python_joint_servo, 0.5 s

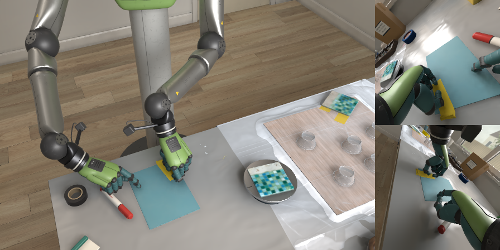R joints 53 17 -62 34 109 -55 -86, 654 -122 748, 6 17 -98, 27 95 18, 0, tips 32 78 95, 28 110 121, 5 40 64, -10 37 59, -22 37 54. L joints 35 -1 -41 63 -8 -77 67, 618 42 748, -6 -4 -100, -88 -46 8, 6, tips 17 -32 106, 18 -62 106, 7 -43 74, -10 -40 66, -21 -39 60. Camera 1290 41 1598, -72 5 -69, 9 100 -2
right.servo_j([0.933, 0.304, -1.078, 0.591, 1.901, -0.951, -1.504])
right.gripper.move(0.000)
right.move_thumb(0.032, 0.078, 0.095)
right.move_index(0.028, 0.110, 0.121)
right.move_middle(0.005, 0.040, 0.064)
right.move_ring(-0.010, 0.037, 0.059)
right.move_little(-0.022, 0.037, 0.054)
left.servo_j([0.606, -0.016, -0.718, 1.103, -0.144, -1.343, 1.176])
left.gripper.move(0.006)
left.move_thumb(0.017, -0.032, 0.106)
left.move_index(0.018, -0.062, 0.106)
left.move_middle(0.007, -0.043, 0.074)
left.move_ring(-0.010, -0.040, 0.066)
left.move_little(-0.021, -0.039, 0.060)

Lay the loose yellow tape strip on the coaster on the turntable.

right.servo_j([0.935, 0.299, -1.088, 0.582, 1.890, -0.947, -1.499])
right.move_thumb(0.033, 0.078, 0.094)
right.move_index(0.029, 0.105, 0.123)
left.servo_j([0.595, -0.018, -0.722, 1.113, -0.147, -1.351, 1.179])
left.gripper.move(0.007)
left.move_thumb(0.018, -0.031, 0.105)
left.move_index(0.017, -0.064, 0.108)
left.move_middle(0.006, -0.043, 0.074)
left.move_little(-0.021, -0.039, 0.059)
